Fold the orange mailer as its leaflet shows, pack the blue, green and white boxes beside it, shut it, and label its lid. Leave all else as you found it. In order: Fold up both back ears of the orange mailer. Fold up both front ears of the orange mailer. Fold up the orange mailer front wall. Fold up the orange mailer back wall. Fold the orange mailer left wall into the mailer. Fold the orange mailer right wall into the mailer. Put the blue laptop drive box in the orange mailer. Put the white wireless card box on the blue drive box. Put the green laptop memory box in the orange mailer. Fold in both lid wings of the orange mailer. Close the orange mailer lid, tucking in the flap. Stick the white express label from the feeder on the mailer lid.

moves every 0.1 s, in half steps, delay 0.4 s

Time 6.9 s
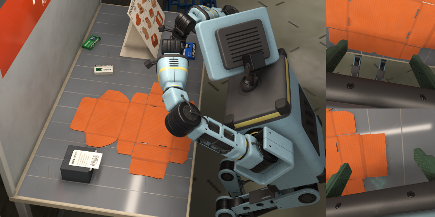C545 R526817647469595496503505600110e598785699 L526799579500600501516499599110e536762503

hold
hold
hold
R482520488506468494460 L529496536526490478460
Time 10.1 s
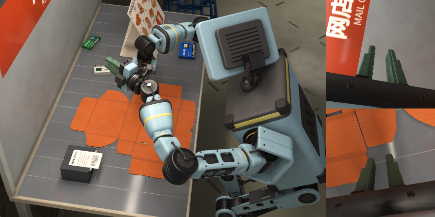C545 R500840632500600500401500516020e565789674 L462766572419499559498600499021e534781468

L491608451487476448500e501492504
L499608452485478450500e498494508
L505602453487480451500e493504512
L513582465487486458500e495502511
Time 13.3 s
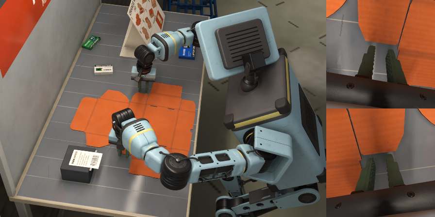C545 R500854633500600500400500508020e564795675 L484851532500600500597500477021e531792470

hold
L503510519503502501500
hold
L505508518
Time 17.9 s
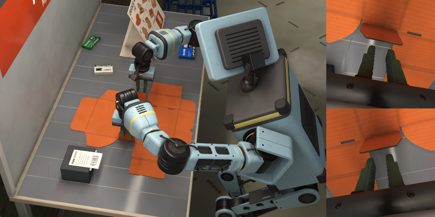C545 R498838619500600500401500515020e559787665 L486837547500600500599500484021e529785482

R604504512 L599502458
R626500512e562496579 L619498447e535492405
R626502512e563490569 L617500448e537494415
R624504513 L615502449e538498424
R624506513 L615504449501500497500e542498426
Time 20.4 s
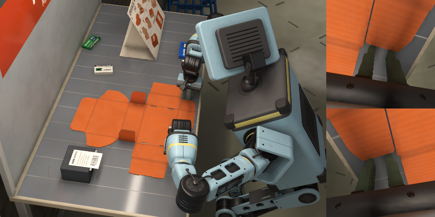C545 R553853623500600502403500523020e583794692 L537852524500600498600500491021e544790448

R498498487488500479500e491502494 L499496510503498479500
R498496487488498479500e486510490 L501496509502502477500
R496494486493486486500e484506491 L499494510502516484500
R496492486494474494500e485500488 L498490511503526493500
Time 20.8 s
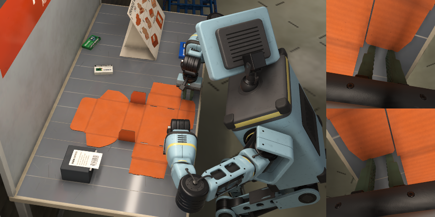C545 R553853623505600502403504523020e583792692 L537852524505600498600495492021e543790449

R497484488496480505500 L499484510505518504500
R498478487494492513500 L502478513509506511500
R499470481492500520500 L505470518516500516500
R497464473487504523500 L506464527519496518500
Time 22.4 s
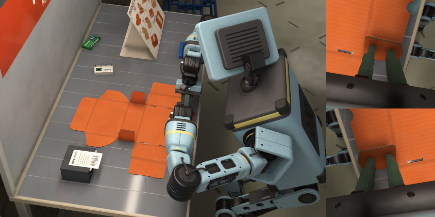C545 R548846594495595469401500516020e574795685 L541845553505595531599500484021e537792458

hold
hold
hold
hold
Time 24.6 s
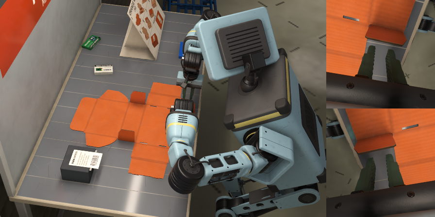C545 R551838609500600500401500516020e574783683 L539837538500600500599500484021e539780460

R502516499500500500529 L453514594509500499540e469504576
R503514498 L454514596511500498540e471514575
R503514498 L455516595512500499529e475516574
R503514498 L456522589512500499500e480518571
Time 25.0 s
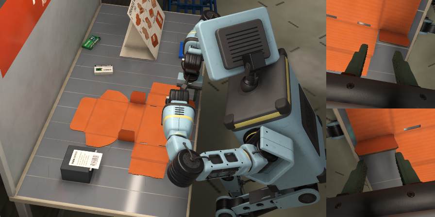C545 R551841609500600500401500516064e574785683 L532829546500600502599500484059e535777469

R503514498 L464540575509500499500
R502514496 L474558554507500500500
R499510488 L486572529
R498508479 L495576511
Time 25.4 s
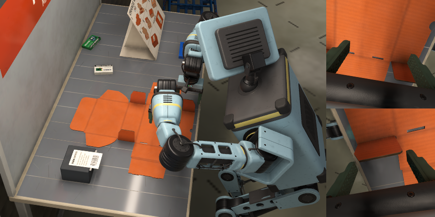C545 R552844609500600500401500516086e573786683 L522832567502600510599500484110e529780486

R496506476 L498556501
R494504477 L502532499e499510498
R492502488 L502520499
R489500498 L500520500
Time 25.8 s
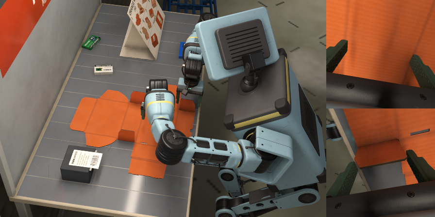C545 R552847607500600500401500516086e571788681 L517845577503599513599500484110e527789492

R485496503 L500526500
R482488502 L500532500
R482476502
R479468504
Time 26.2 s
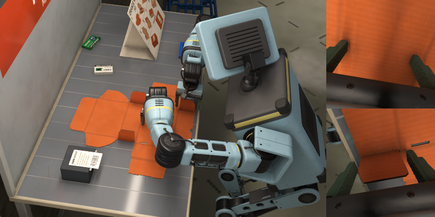C545 R551847603500600500401500516086e568788678 L517851577502599514599500484110e527790492

R467462505e502478496
R457460507e501478494
R446464510e499480491
R440472511
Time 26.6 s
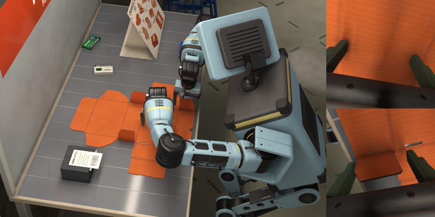C545 R548844603500600500401500515087e568786678 L517851577503599514599500484110e527791492

R433486511
R430500513
R433512511
R442522510
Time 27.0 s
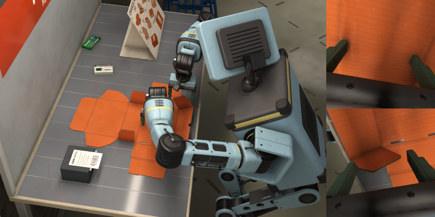C545 R540835605501600500401501515087e568782676 L517851577503599514599500484110e526791493

R464522507
R486520504
hold
hold
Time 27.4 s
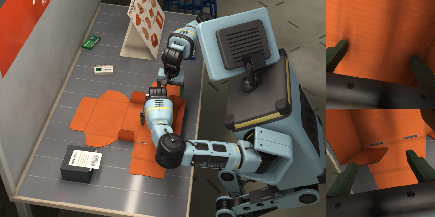C545 R527833607502600500401502515086e565783673 L517851577503599514599500484110e526791492

L499490498502500496500e502494492
L501446497506500494500e506472487
R498516501 L502408499507500496500
L507400500
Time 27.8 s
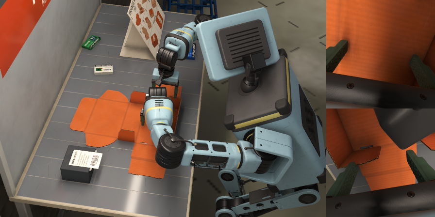C545 R524834607501600500401501516086e565784673 L517851577503599514599500484110e526791492

L518422498
L528446495
L545476492e508474487
L552504492
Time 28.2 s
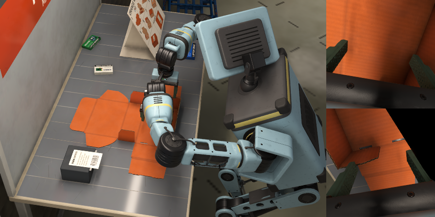C545 R524834607501600500401501516086e565783673 L518835576506598517599496484110e528784491

L535538495
L512562499
L489572502
L476568504
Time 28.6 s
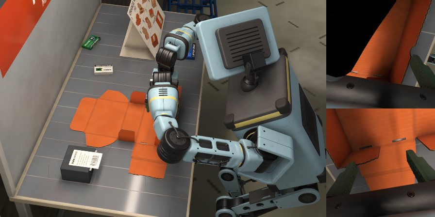C545 R524834607501600500401501516086e565783672 L525828575506598517599497484110e529779488

L479556504e494526506
L485544503
L491534501
L496528501
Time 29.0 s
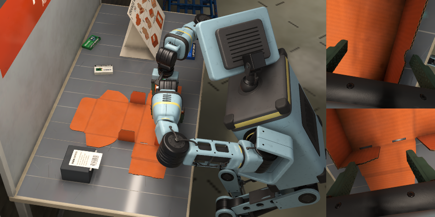C545 R524834607501600500401501516086e565783672 L527841575506598517599496484110e528787488

R501516502501500502500 L498522501
L498522501
R501516502 L500528500
L500532500
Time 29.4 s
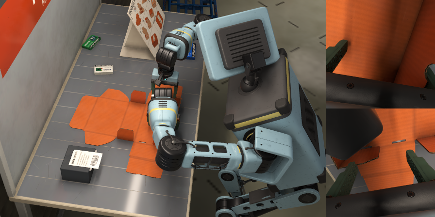C545 R524834607501600500401501516086e565783672 L524850575506598517599496484110e527791489

L500532500
hold
hold
R461494510501504502500
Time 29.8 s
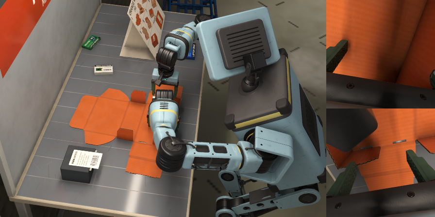C545 R524834607501600499401501516086e565783673 L524851575503598518599500484109e527791488

R417476517502506503500
R389474521501504504500e475490459
R383494523e468498449
R402526520e470514455
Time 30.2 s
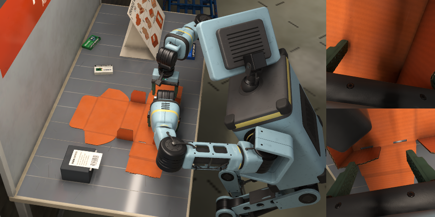C545 R521834608502600500401502517086e564783671 L524851575501598518599502484109e527791488

R434556513e476526471
R464578507e489534491
R485584503
R500556500
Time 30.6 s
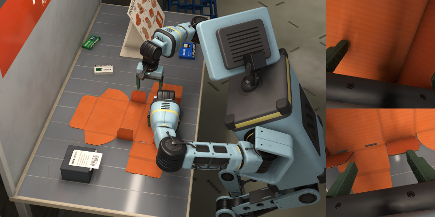C545 R501831612500600500402500519086e558784662 L524851575501598517599502484109e527791488

R507520500
R511498498
R511490498
R515480497
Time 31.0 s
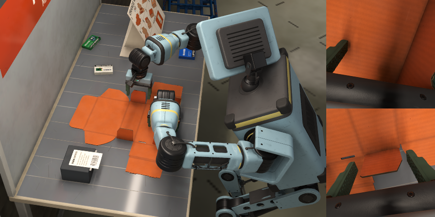C545 R495847613500600500402500519086e556791661 L524851575501598518599502484109e527790488

R521470496
R532466493499500496500
R542466491
R551474490
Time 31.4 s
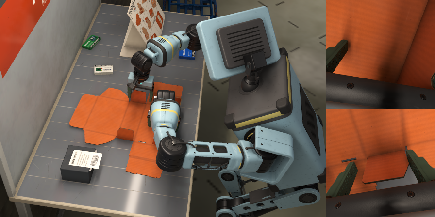C545 R497845613498600500402498519087e557789663 L524851575501598518599502484109e527790488

R555480489e517482522 Le496522505
R562492488e516486520
R564502488e517492522
R562514488
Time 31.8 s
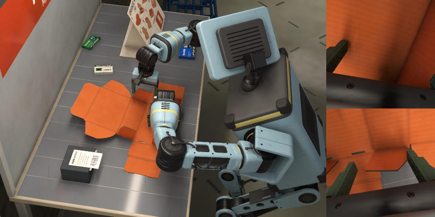C545 R504837611498600500402498519087e560785666 L524851575501598518599502484109e527790488

R554524490
R538528492
R522526493
R516530487
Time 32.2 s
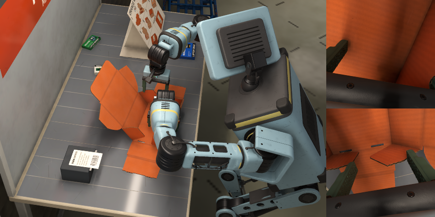C545 R516833609497600500402497519087e564782671 L524851575501598518599502484110e527791488

R512536482
hold
hold
hold
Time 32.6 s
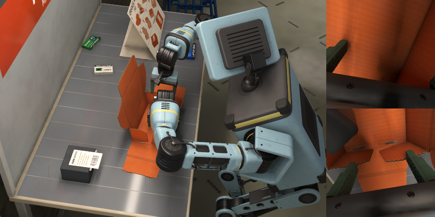C545 R522833607498600500402498519084e564783672 L524851575501598518599502484110e527790488

R506532498501500497485 L504502495497510492500
R504530499 L506470491497518495500
R502526499 L504424488498514497500e506460491
L498394482496502498500e513438491
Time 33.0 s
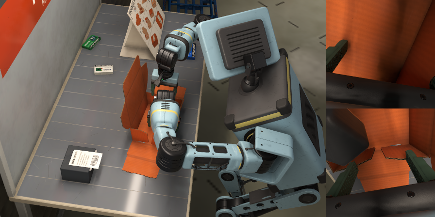C545 R523834605499600499402499519084e564783671 L524851575501598518599502484110e527791488

L490398468494490499500
L485418450492476498500
L475450423491454497500
L468488399489434495500e526482424
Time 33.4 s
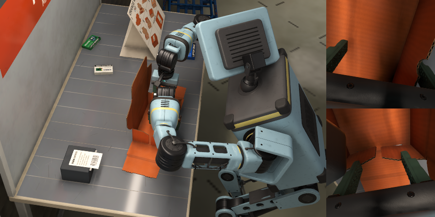C545 R523835605499600500402499519069e564783671 L525837573503599515597501476110e529783487

L466504388488424496500e530488419
L464506389488424496500e532492426
L463510390491424497500
L463514390491424497500
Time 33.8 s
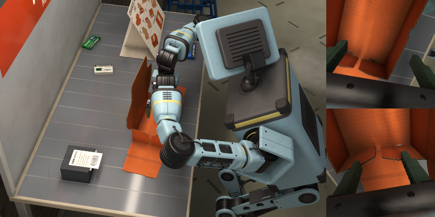C545 R523835605499600500402499519069e564783671 L520826556501600510600498509110e533776475

L461520391493424497500
L457526396496422498500e537514437
L455532397499422498500
L458532408499430498500
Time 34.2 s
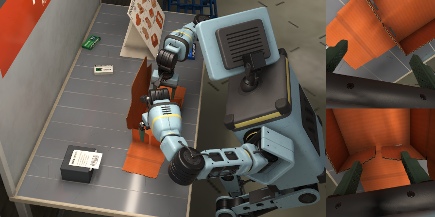C545 R523835605499600500402499520069e564783671 L512827532500600502578499563110e541776458

L474524443499458498500
L491508482
L498500501498498501500
hold
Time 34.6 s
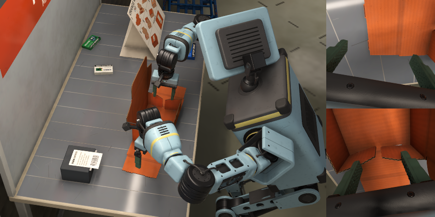C545 R523835605499600500402499520069e564783671 L504832512500600501536500593110e548781446

hold
hold
hold
L496502501
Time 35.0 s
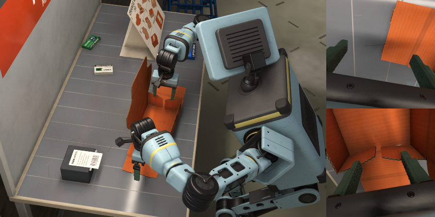C545 R523835605499600500402499520069e564783671 L502834507500600500524500597110e549782445

hold
hold
hold
L492522491500506500460
L482542481500512500500
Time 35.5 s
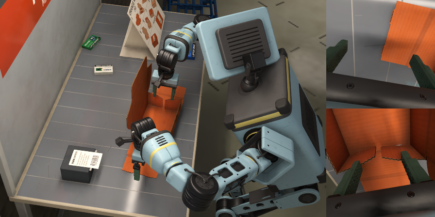C545 R523835605499600500402499520069e564783671 L502834507500600500524500597110e549782445

L479550473500512500500
L481548475500512500500e505518489
L481548475500512500500e503514493
L480546477500510500500
L489540488500506500500
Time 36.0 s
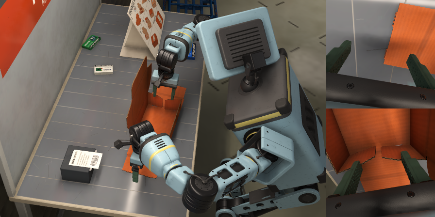C545 R523835605499600500402499520069e564783671 L499841503500600500531500595077e549785443

L497528499
L502512511
L503506515
L502506513
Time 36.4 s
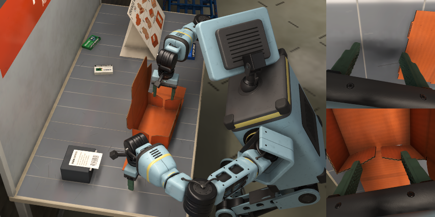C545 R523835605499600500402499520069e564783671 L496850499500600500537500593070e549789442

hold
hold
hold
L499502506506500508500
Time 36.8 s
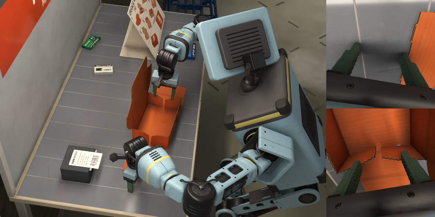C545 R523835605499600500402499520069e564783671 L497852500500600499538501593070e548789443

L500498507509500518500
L500496507512500525500
L500494507514502532500
L500492507516502535500
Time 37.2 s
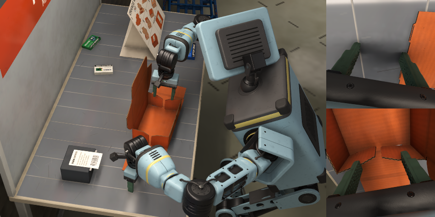C545 R523835605499600500402499520069e564783671 L497852500497600500538501593069e549789442

L501492509515496533500
L511488509511478524500e529504478
L518480509508462516500e515492490
L516458516506474508500
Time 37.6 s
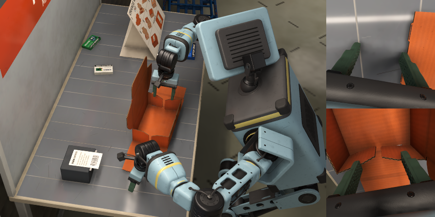C545 R523835605499600500402499520069e564783671 L496851500475596509538501593069e558792434

L511436524
L511428534
L511432541
L512434550e476460528
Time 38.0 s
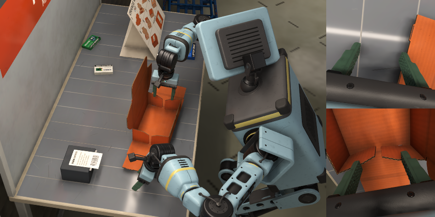C545 R523835605499600500402499519069e564783671 L499846501460591507519501598069e562791431

L513436559e467466537
L515444569e460472544
L518454577
L518466584
